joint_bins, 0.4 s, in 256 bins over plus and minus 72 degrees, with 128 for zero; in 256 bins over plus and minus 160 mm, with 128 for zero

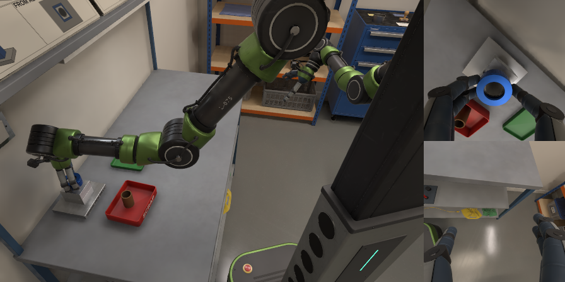R joints 7 26 71 37 -114 9, 652 -160 125, 42 44 -79, 89 -38 26, 126, tips 0 -75 146, 12 74 147, -12 74 147. L joints 76 28 68 36 -81 113, 280 773 104, -2 0 -100, 98 17 -2, 47, tips 0 33 145, 12 -31 146, -12 -31 146. Torso joints 758. Base. Camera -391 482 796, 73 -19 -66, -24 -97 2

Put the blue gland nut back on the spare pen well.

128 128 128 128 128 128 255 128 128 128 128 128 128 128 128 128 126 150 90 120 93 56 66 128 132 130 128 125 129 128 125 129 128 128 128 128
